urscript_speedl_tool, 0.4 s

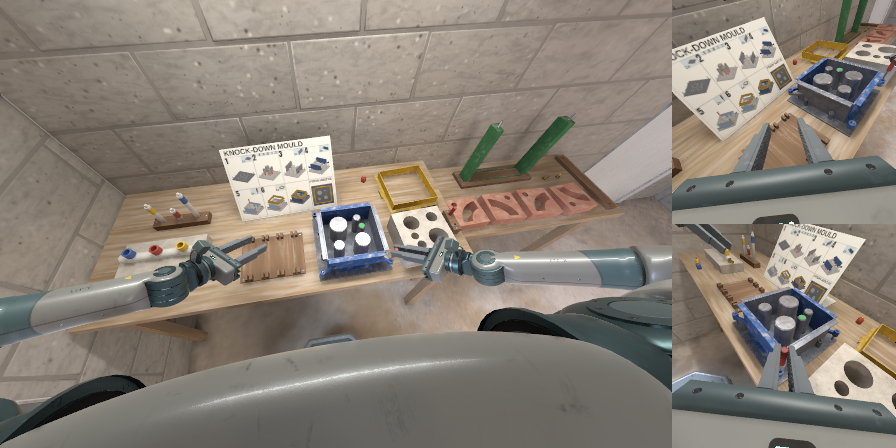R 201 673 327, -68 58 46, 56 0 83, 13. L -254 630 329, 43 58 70, 85 0 -52, 50. Base. Head -9 57. Camera 1617, 0 84 54, 100 0 0

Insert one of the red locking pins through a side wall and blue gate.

speedl(in_tool([-0.014, 0.000, 0.010, 0.00, 0.00, 0.00]), a=5) # right
rq_move(255) # right
speedl(in_tool([0.000, 0.000, 0.000, 0.00, 0.00, 0.00]), a=5) # left
rq_move(156) # left
set_base([0.000, 0.000, 0.000])
set_head([0.00, 0.00])
